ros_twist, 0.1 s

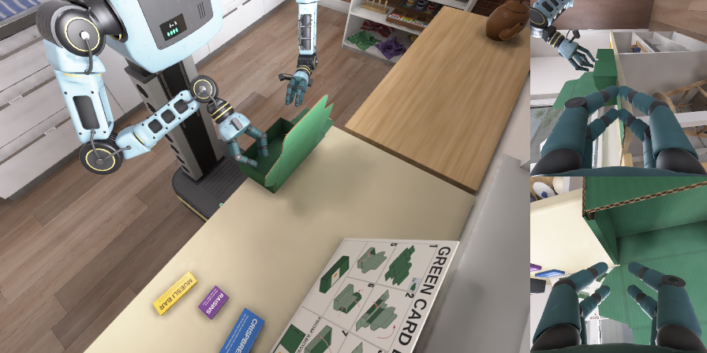R 413 -97 859, 75 -4 -66, 15 98 11, 25, tips 19 -21 131, 19 20 131, -19 20 130, -19 -20 130. L 299 239 752, 34 -94 -10, 0 11 -99, 0, tips 18 6 131, 19 -7 130, -19 -7 130, -19 6 130. Base. Camera 718 -396 1443, -36 39 -85, 78 62 -5

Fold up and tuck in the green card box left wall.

right_twist: {linear: {x: -0.004, y: 0.037, z: -0.007}, angular: {x: 0.20, y: 0.57, z: -0.37}}
right_gripper: {position: 0.020}
right_thumb: {thumb_x: 0.000, thumb_y: 0.016, thumb_z: -0.006}
right_index: {index_x: 0.000, index_y: 0.000, index_z: 0.000}
right_middle: {middle_x: 0.000, middle_y: -0.015, middle_z: -0.001}
right_ring: {ring_x: 0.000, ring_y: 0.010, ring_z: -0.001}
left_twist: {linear: {x: 0.000, y: 0.000, z: 0.000}, angular: {x: 0.00, y: 0.00, z: 0.00}}
left_gripper: {position: 0.000}
left_thumb: {thumb_x: 0.000, thumb_y: 0.000, thumb_z: 0.000}
left_index: {index_x: 0.000, index_y: 0.000, index_z: 0.000}
left_middle: {middle_x: 0.000, middle_y: 0.000, middle_z: 0.000}
left_ring: {ring_x: 0.000, ring_y: 0.000, ring_z: 0.000}
cmd_vel: {linear: {x: 0.000, y: 0.000}, angular: {z: 0.00}}
